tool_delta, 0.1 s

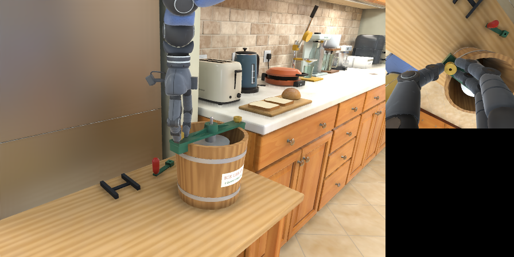R -34 269 722, 0 100 -1, 17 1 99, 20, tips 0 -22 177, 15 21 178, -15 20 178. Base. Camera 513, 1 34 94, 100 -2 0

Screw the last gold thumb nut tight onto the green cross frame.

R500500500500500534483t500501500i500495500m500495500 B500500500
